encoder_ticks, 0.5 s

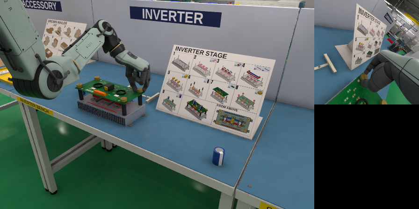R joints -16 12 95 -40 -97 73, 592 11 124, 2 -4 -100, 41 -91 5, 8, tips 17 37 149, 22 73 150, 8 54 75, -13 52 67. Torso joints 763. Base. Camera -118 -542 517, 74 49 -46, 55 -84 0
1868,2182,3125,1597,939,2881,8,17,37,149,22,73,150,8,54,75,-13,52,67,763,0,0,2048

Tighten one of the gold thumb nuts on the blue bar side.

1867,2185,3144,1596,925,2863,15,18,31,148,20,80,149,8,54,76,-13,52,68,763,0,0,2048
